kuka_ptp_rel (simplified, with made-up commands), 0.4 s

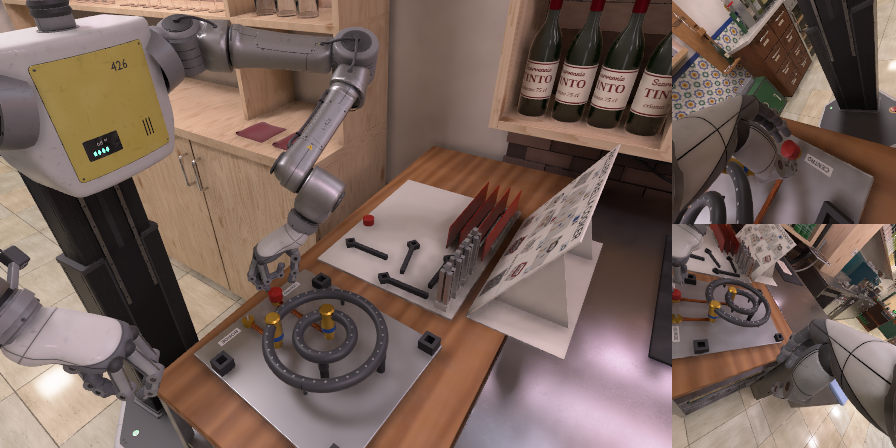R joints 41 97 -63 141 51 -37 43, 487 -323 220, 0 0 -100, 85 53 0, 32, tips 15 27 134, 26 76 135, 7 75 135, -11 43 71. L joints 75 46 -97 118 107 -42 -64, 428 50 68, 1 -3 -100, 68 74 -1, 39, tips 14 -23 134, 26 -78 135, 7 -78 135, -11 -43 71. Torso joints 864. Base. Camera 894 -445 676, -43 69 -58, 86 50 -5

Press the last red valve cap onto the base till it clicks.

R: PTP_REL {A1 -0.11, A2 0.00, A3 -0.06, A4 -0.13, A5 -0.04, A6 0.19, A7 -0.08}
R: GRIP(32.9)
L: PTP_REL {A1 -1.34, A2 7.40, A3 2.01, A4 -3.72, A5 9.17, A6 -16.02, A7 -26.31}
